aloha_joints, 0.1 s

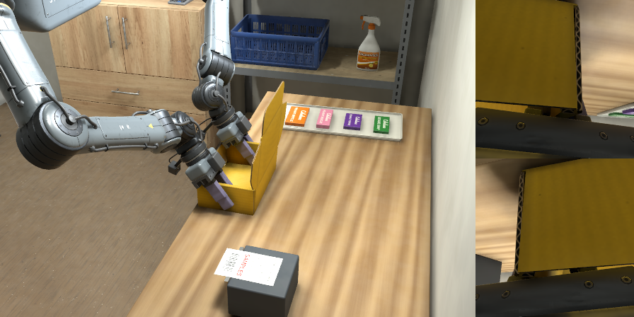R joints 41 26 -93 94 -8 -70 99, 458 -56 29, 60 -5 -80, 1 100 -5, 30. L joints 56 36 -109 99 -18 -59 119, 463 149 28, 58 3 -81, 2 100 5, 15. Torso joints 559. Base. Camera 806 -1051 784, -26 81 -52, 95 30 -2
[0.980, 0.634, -1.906, 1.733, -0.320, -1.038, 2.073, 0.15, 0.713, 0.453, -1.627, 1.637, -0.132, -1.229, 1.721, 0.32, 0.559, 0.000, 0.000, 0.000]

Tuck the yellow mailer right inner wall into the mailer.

[0.979, 0.624, -1.918, 1.732, -0.316, -1.066, 2.067, 0.11, 0.717, 0.426, -1.672, 1.571, -0.103, -1.222, 1.721, 0.26, 0.557, 0.000, 0.000, 0.001]
